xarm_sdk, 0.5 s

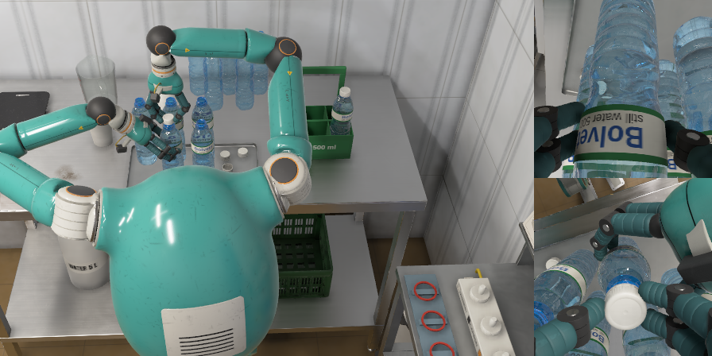R 362 5 250, 0 0 -100, 40 92 0, 23, tips 0 -20 145, 12 19 146, -12 20 146. L 362 9 150, 12 -69 -71, 98 18 -1, 52, tips 0 35 145, 12 -34 146, -12 -34 146. Base. Camera -1000 69 1384, 68 -17 -71, -21 -98 3
right.set_servo_cartesian([361.7, 4.6, 250.1, 179.9, -0.2, 156.4])
right.set_gripper_position(152)
right.move_thumb(0.0, -20.2, 144.5)
right.move_index(11.5, 19.1, 145.8)
right.move_middle(-11.5, 19.6, 146.4)
left.set_servo_cartesian([362.1, 8.9, 150.0, -179.6, 44.5, 100.4])
left.set_gripper_position(349)
left.move_thumb(0.0, 34.9, 144.9)
left.move_index(11.5, -34.4, 146.1)
left.move_middle(-11.5, -33.6, 146.1)
base.move(0.0, 0.0, 0.0)

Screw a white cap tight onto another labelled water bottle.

right.set_servo_cartesian([361.8, 4.5, 243.7, 179.9, -0.3, 156.4])
right.set_gripper_position(54)
right.move_thumb(0.0, -8.3, 140.1)
right.move_index(11.5, 10.5, 143.1)
right.move_middle(-11.5, 9.5, 142.9)
left.set_servo_cartesian([361.8, 9.0, 150.2, -179.6, 44.6, 100.4])
left.set_gripper_position(251)
left.move_thumb(0.0, 20.9, 141.9)
left.move_index(11.5, -23.3, 144.3)
left.move_middle(-11.5, -23.4, 144.3)
base.move(0.1, -0.1, 0.0)
